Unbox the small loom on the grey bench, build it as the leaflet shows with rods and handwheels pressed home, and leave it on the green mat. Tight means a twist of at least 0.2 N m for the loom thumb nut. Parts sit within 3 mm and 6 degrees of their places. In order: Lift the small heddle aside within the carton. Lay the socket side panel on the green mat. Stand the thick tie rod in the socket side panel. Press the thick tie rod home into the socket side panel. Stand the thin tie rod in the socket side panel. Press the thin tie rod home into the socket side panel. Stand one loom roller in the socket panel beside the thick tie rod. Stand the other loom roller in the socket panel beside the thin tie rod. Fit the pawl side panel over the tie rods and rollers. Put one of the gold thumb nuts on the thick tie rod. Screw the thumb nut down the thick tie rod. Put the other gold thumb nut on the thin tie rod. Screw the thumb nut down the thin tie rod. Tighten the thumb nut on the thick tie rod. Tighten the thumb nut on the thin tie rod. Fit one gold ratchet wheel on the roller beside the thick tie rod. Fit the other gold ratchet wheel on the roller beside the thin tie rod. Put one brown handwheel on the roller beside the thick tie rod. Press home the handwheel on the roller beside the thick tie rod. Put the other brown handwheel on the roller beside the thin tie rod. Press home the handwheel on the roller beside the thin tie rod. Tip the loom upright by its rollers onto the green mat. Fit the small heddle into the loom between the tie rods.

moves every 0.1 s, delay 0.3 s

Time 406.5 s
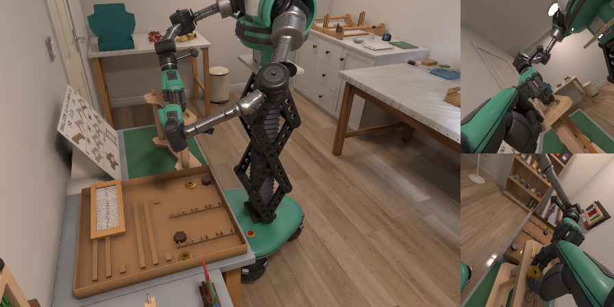C533 R451625526502600501521501402018t514531624i524565625m505562625r490540560l479540554e445570631 L451628500483569571517573434000t521456581i517453624m506457575r490460566l477461559e530585479

Rr500501499l500501499 Li504516492
Rm500491496
Rr499501499l500501499
Rr499501499l500501499 Li505517492
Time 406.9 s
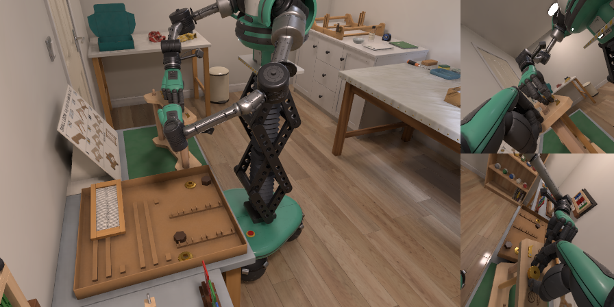C533 R451625526502600501509501400018t514531624i524565625m505562625r490541557l479540552e445570632 L451628500483569571517573434000t521456581i517453624m506457575r490460566l477461559e530585479

R500500498501504499500 Li505518491
R500500499501512499500
R500500499501518499500
R499500499500520500500t505524491i498486496m500490495r500501500
